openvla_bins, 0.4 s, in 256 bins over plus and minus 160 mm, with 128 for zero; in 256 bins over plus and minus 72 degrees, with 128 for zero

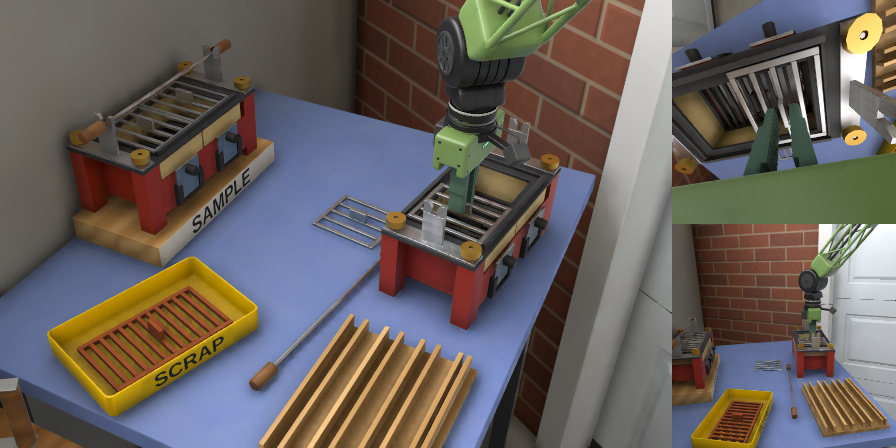R 176 -22 1144, -1 80 60, -57 49 -66, 15. Base. Camera 797, 1 -80 -60

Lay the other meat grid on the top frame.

96 95 141 128 127 128 37 128 128 128
